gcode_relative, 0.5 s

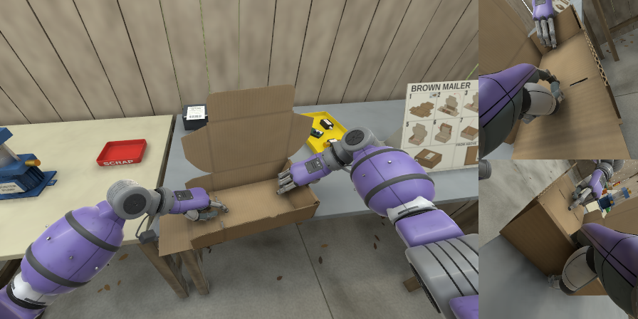R 607 -10 803, 29 21 -93, -57 82 1, 39, tips 17 35 123, 21 101 125, 3 76 124, -13 79 122. L 427 217 779, 14 -12 -98, -75 63 -18, 0, tips 32 -78 95, 29 -110 121, 6 -41 64, -10 -37 58. Base. Head 19 42. Camera 178 27 1275, 70 24 -67, 33 -95 0

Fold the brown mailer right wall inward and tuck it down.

T1 G91 G1 X-0.4 Y-0.3 Z-0.4 A-0.5 B0.3 C0.1 S22.5
T1 M100 (index) -0.2 -5.6 1.7
T1 M100 (middle) 0.8 -3.5 2.2
T1 M100 (ring) 0.1 -9.1 -1.4
